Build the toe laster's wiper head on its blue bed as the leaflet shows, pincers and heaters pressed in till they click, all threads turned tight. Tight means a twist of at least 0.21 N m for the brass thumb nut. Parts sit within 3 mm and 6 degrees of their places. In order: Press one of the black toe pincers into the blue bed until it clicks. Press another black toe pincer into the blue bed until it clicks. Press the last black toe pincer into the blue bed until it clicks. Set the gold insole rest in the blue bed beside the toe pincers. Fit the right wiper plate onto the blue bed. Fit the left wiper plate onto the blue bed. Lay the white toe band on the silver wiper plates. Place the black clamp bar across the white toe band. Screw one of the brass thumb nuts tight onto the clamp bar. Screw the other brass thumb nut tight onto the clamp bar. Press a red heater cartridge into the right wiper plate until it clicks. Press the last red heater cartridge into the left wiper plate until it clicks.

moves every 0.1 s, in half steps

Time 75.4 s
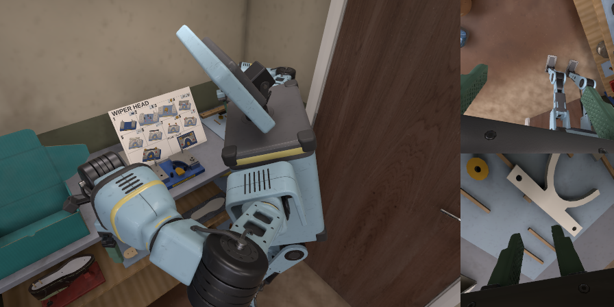C540 R507702578520598502597480511034e571645561 L443653341501600500504500600110e503599294

R552498580517566496500e517498492
R552500580517566496500e511498495
R552500582519566496500e506500497
R554498582519566496500e500498500
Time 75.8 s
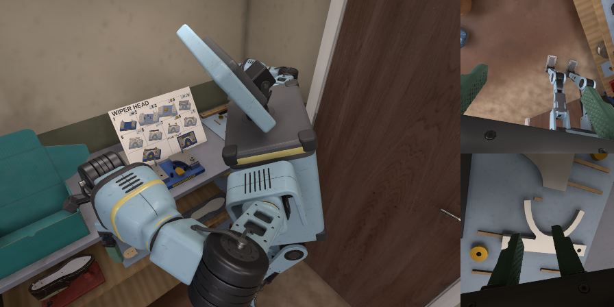C540 R520701598525597503587479454034e574644560 L443653341501600500504500600110e504599294

R554500582519566496500e496500502
R552500582520566496500e491500505
R550506579522566496500e485502509
R549516577522562496500e481502510
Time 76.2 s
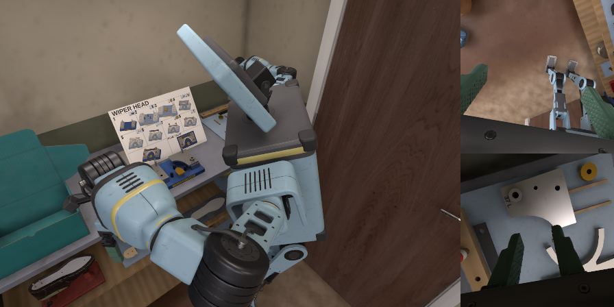C540 R532702615529596503552486416034e572644561 L443653341501600500504500600110e504598294

R542540566519552496500e477508510
R533560552514540497500e475514512
R519572532510524499500
R507570515506510499500
